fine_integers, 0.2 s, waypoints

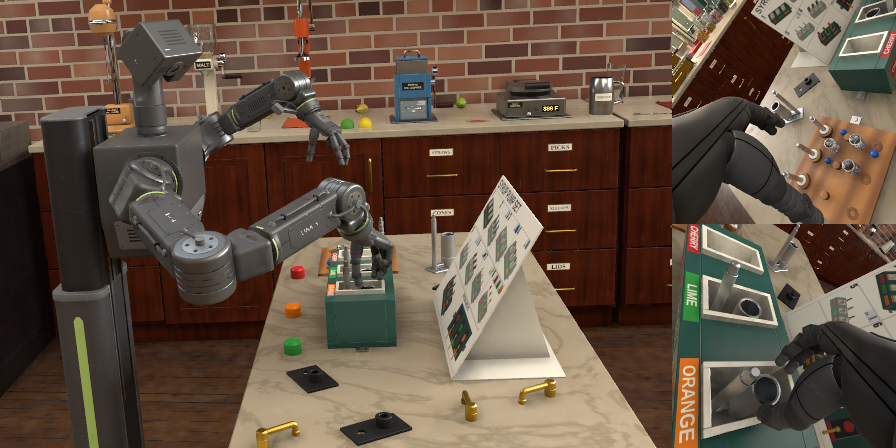R 483 -189 918, -6 4 -100, 64 77 -1, 41, tips 13 12 105, 20 66 106, 5 66 105, -8 34 55, -18 32 50. L 393 330 1054, 0 0 -100, -85 53 0, 81, tips 13 11 103, 20 -89 104, 5 -90 105, -9 -34 58, -18 -32 54. Base. Camera 486 -1825 1448, -3 97 -25, 100 2 -5
48289,-18854,91835,-10537,-28902,-261,4138,1260,1221,10451,1967,6632,10556,541,6606,10522,-809,3417,5514,-1825,3232,4988,39277,33044,105369,-15289,27429,-24,8060,1268,1056,10323,1982,-8892,10430,525,-8952,10525,-882,-3378,5785,-1779,-3186,5386,0,0,0

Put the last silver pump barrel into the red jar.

48170,-19021,92007,-10537,-28903,-259,4186,1274,1155,10446,1964,6652,10557,545,6613,10519,-810,3419,5528,-1792,3236,4927,39517,32965,105286,-15231,27468,-22,8060,1266,798,10376,1986,-8496,10479,529,-8653,10525,-883,-3426,5565,-1737,-3237,5121,6,-4,-1
